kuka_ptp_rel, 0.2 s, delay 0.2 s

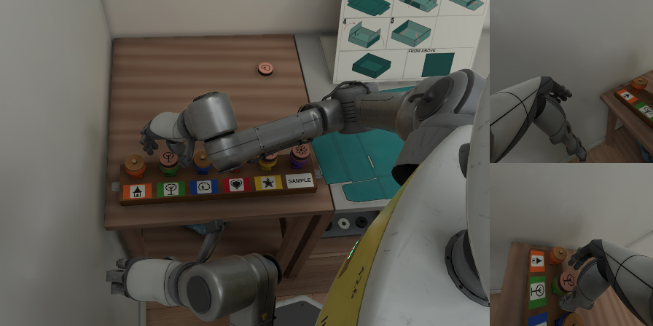R joints 19 37 -44 123 9 -86 59, 544 -192 873, -2 0 -100, 100 -2 -2, 67, tips 12 10 134, 26 92 136, 7 93 136, -11 44 71. L joints 2 7 -56 134 -34 -105 80, 410 46 926, 19 -29 -94, -86 -51 -2, 104, tips 9 10 133, 25 -112 135, 6 -113 135, -11 -113 131. Torso joints 791. Base. Camera 202 209 1718, 19 -48 -86, -88 -47 7

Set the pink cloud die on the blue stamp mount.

R: PTP_REL {A1 -1.03, A2 1.95, A3 1.86, A4 1.27, A5 1.30, A6 0.14, A7 -0.01}
R: GRIP(67.3)
L: PTP_REL {A1 0.00, A2 -0.03, A3 -0.06, A4 -0.02, A5 -0.06, A6 -0.02, A7 0.01}
